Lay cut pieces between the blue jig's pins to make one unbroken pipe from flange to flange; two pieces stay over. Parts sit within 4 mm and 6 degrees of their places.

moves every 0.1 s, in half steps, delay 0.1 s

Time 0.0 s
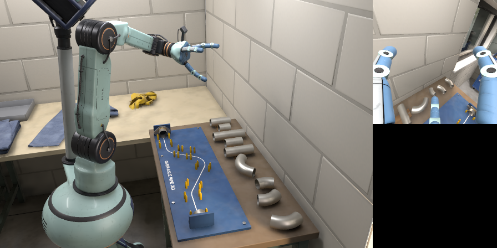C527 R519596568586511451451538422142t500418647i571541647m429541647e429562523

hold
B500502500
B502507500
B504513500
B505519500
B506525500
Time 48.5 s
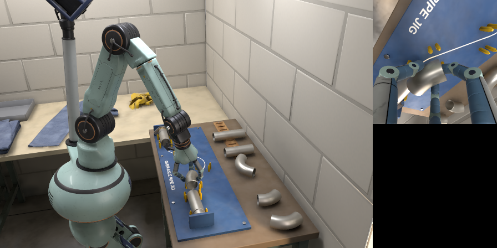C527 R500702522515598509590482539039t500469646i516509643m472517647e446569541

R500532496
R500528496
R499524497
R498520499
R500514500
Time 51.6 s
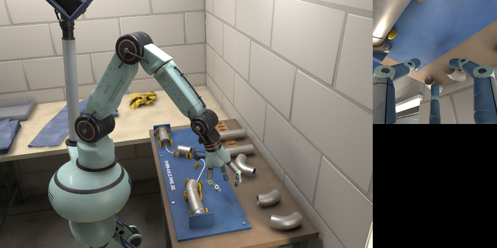C527 R538694496530595488582480553061t500462647i533519646m467520647e461579533

R590504445492492497500
R590508445493494500500
R590512445493494500500
R592516446492492502500
R582518452491494504500
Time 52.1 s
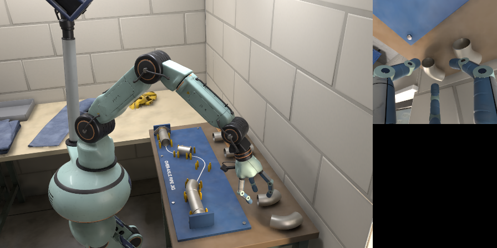C527 R563696481531594485579484560061t500462647i533519646m467520647e477596524

R570522459489496503500
R552522469490496501500
R533522481493496500500
R517516492
R507508497497500501500
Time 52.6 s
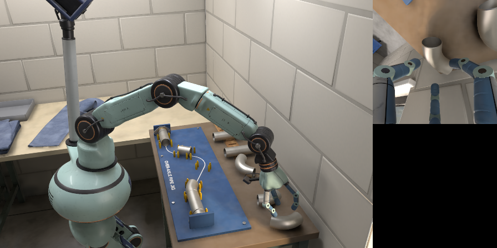C527 R577702472529593479577491564061t500462647i533519646m467520647e485611520

hold
hold
hold
R502516497501500498500t500498500i502501500m499500499
R504532493
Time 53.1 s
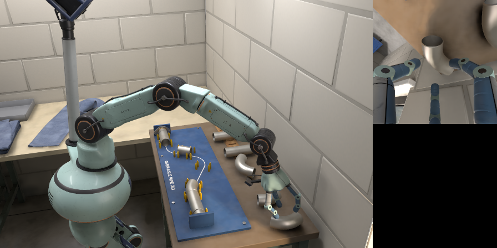C527 R578703472529593478577492564061t500462647i533519646m467520647e486612519

R508542491501500498500
R512540491m499501500
R511536490
R509528494
R505518496
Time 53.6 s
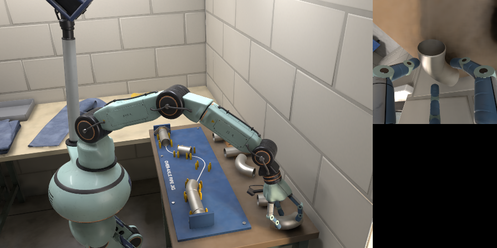C527 R580713470529593479577491564064t500460647i534520646m466520646e489621517

R504510498
R503504499
hold
R500500500
hold
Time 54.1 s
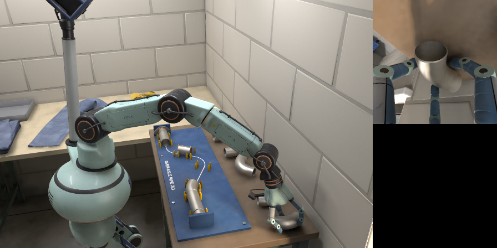C527 R581715470530593479577490564064t500460647i535520646m466520646e489622517

Rt500506500i495497500m505497500
Rt500512500i490494500m510494500
Rt500512500
Rt500505500i490494500m503498500
Rt500505498i492495497m507497498
Rt500511495i483490493m515493494
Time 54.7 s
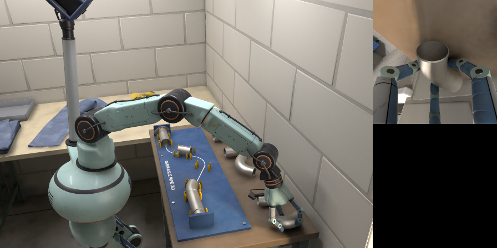C527 R581715470530593479577490564051t500468647i530518648m470516647e489622517

R500498500t500517493i477486489m523489490
R500484500m522490491
R499466502i477485489m520493492
R492450509501502498500t500514495i478486490m519496493
R480444521501506498500m519497493
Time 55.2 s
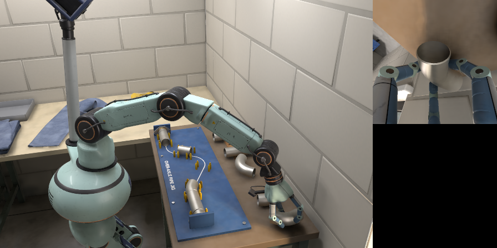C527 R580709470530593479577490563046t500470646i530518647m474512645e488617518

R458450545504512498500
R440464566507516497500
R430474579508516495500
R429480581509516496500t500513495m519497493
R429484581511516497500
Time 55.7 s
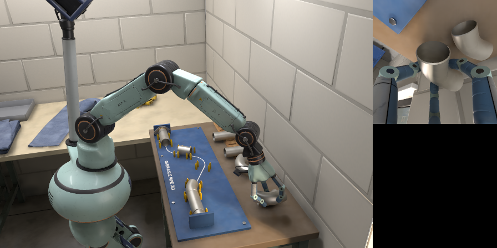C527 R565699488531593479584483551046t500471645i531518647m475513645e477594529

R428486578511516497500
R429488581511514497500
R429490581513514498500i476485489m519497493
R429492581514514500500
R427492580513516501500
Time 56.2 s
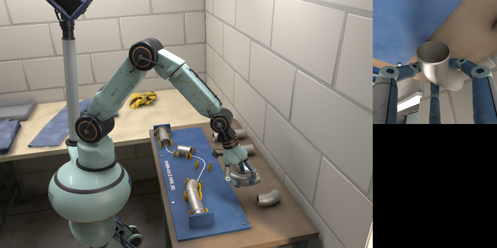C527 R546696509531594485590476537046t500471645i532517647m476515645e463579540

R429492581512516500500
R429492581512514500500t501512496m518498494
R429494581512514503500
R429496581512514503500
R431496582510514504500t501511496i474487489m517497494
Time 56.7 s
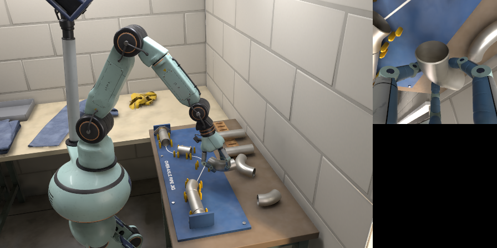C527 R526694532529595490594473521047t500471645i533517647m476515645e449570549

R431496582510516504500
R431496582509516505500
R429498581507516507500
R431498582505516508500
R431500582502516508500
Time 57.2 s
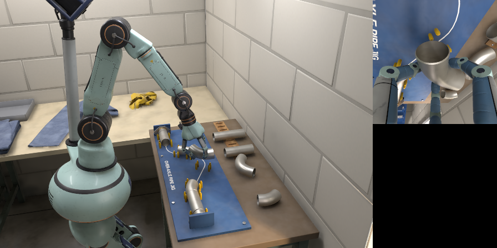C527 R506694554524597491597476505047t500471645i533517647m476515645e436565555

R431500582499516509500t501510497i473488489m516497495
R430502583498518511500
R432504583494518513500
R432504583492520514500
R434506584488520511500
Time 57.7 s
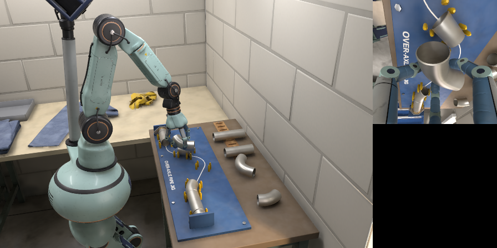C527 R487694576513598483598485489047t500472645i532518647m475515646e431564560

R435510582485520512500
R440512574483518513500t501509497m517498494
R453514560482516510500
R468518544486514508500
R481518526490510505500
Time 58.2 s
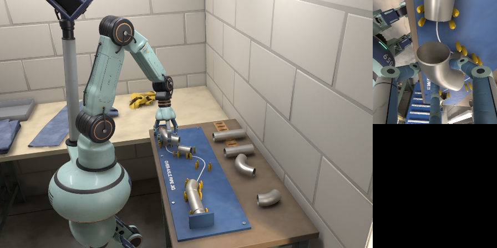C527 R472698593502594466596490475047t500472645i532518647m475515646e436568574

R493510512495506504500
Rt501509497m518499494
hold
hold
R500502504497502493500
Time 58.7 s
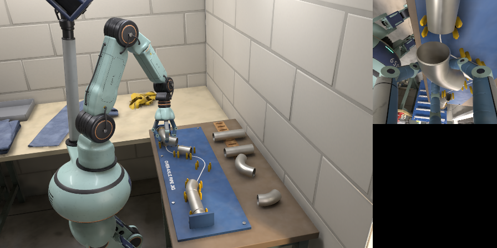C527 R471699594499593464596491473047t500472645i532518647m475516646e438570576

R499506506492504486500
R500516504
R501526503
R503530502
R503530502
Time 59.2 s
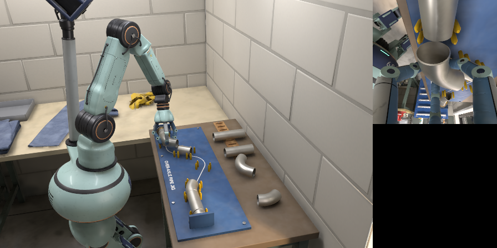C527 R471704595504592461594484471047t500472645i532518647m475516646e440573581

R504528505
R502526504
R503520502
R502514501
R500508500
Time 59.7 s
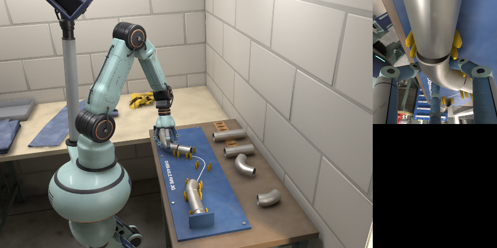C527 R472711596504592461594484472047t500472645i532518647m475516646e444576586

R498506499
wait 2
Rt501506498i479490492m513499496
Rt500502499i493496498m505500499
Rt500499500i501500500m499501500
Rt500497500i502501500m497502500
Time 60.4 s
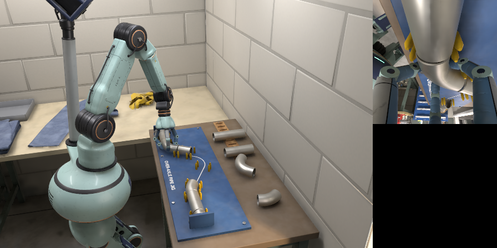C527 R472712596504592461594484472048t500471645i533519647m475516646e444577586

Rt500495500i503502500m496503500
Rt500491501i504503500m492504501
hold
Ri500501500
R501498503i497498500m498500500
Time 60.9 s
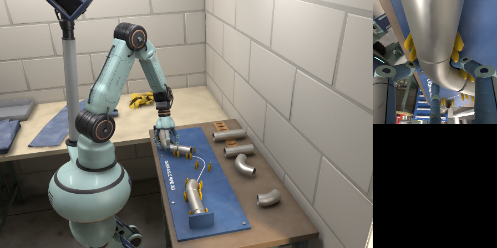C527 R472712596504592461594484472063t500462646i537522647m468520647e444577586

R500488507
R500472512
R500456514505504496500
R509448515511506493500
R535452505525514487500
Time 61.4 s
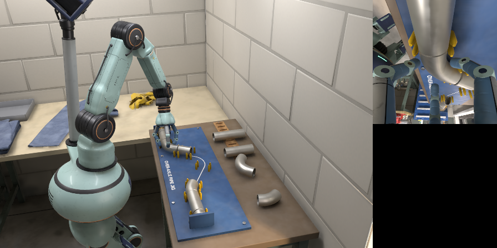C527 R472704599506593464594482469062t500461647i534520647m467519647e439572580

R560462495538522481500
R579470490541526479500
R587478488540528478500
R595484488535528482500
R597488487528528485500
